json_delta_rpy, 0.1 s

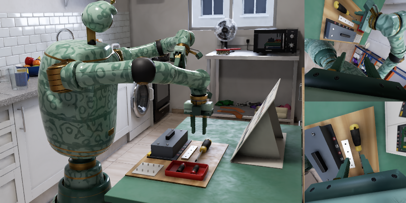R 548 -10 103, 0 1 -100, 99 -11 0, 34. L 422 136 308, -6 -71 -70, 7 -71 70, 56. Base. Camera 768 -1375 568, -28 93 -24, 96 28 -3

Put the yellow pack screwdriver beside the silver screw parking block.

{"right": {"position": {"x": -13.1, "y": -17.5, "z": 15.3}}}
